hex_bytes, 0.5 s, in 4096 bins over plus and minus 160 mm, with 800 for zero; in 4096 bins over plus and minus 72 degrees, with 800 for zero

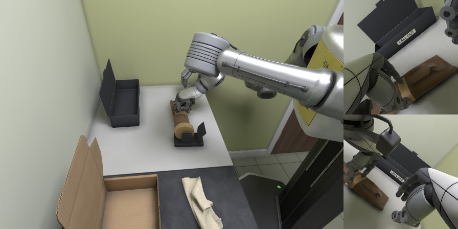R 101 575 923, -36 93 -9, -91 -37 -21, 32, tips 15 26 134, 25 75 135, 6 75 136, -12 75 132. L 63 630 777, -9 100 -1, 99 9 8, 21, tips 14 -25 134, 16 -77 136, 7 -47 80, -11 -43 71. Base. Camera 1464, 1 65 76, 100 -1 0

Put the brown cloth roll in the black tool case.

941A489B79CA7D68AA5C87D971C8018018E08018018E08017FF8DD7F948774F6DE78F8078B4CC1800800800800800800800800800800800800800800800
